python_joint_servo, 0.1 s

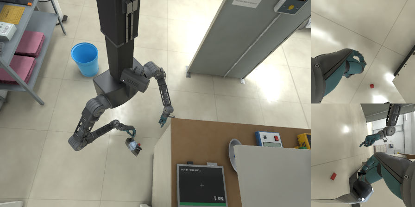R joints 11 50 -93 117 -60 -48 40, 252 -81 200, 70 -11 -70, 25 96 10, 0, tips 16 41 124, 22 53 125, 4 50 125, -12 47 121. L joints -13 37 -23 102 50 -60 124, 357 182 165, 24 -85 -47, 14 -44 88, 0, tips 33 -78 94, 28 -110 121, 6 -40 64, -10 -37 59. Torso joints 19. Base. Camera 552 -416 1910, -21 38 -90, 68 72 15
right.servo_j([0.194, 0.864, -1.623, 2.036, -1.041, -0.840, 0.701])
right.gripper.move(0.000)
right.move_thumb(0.016, 0.041, 0.124)
right.move_index(0.022, 0.053, 0.125)
right.move_middle(0.004, 0.050, 0.125)
right.move_ring(-0.012, 0.047, 0.121)
left.servo_j([-0.227, 0.648, -0.404, 1.788, 0.869, -1.039, 2.170])
left.gripper.move(0.000)
left.move_thumb(0.033, -0.078, 0.094)
left.move_index(0.028, -0.110, 0.121)
left.move_middle(0.006, -0.040, 0.064)
left.move_ring(-0.010, -0.037, 0.059)
torso.move(0.019)
base.move(0.000, 0.000, 0.000)

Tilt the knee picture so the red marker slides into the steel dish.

right.servo_j([0.179, 0.831, -1.620, 1.964, -1.083, -0.826, 0.747])
right.move_thumb(0.015, 0.059, 0.117)
right.move_index(0.020, 0.040, 0.119)
right.move_middle(0.004, 0.045, 0.123)
right.move_ring(-0.012, 0.045, 0.120)
left.servo_j([-0.227, 0.648, -0.404, 1.787, 0.868, -1.038, 2.169])
left.move_thumb(0.032, -0.079, 0.095)
left.move_index(0.029, -0.110, 0.121)
left.move_middle(0.005, -0.039, 0.064)
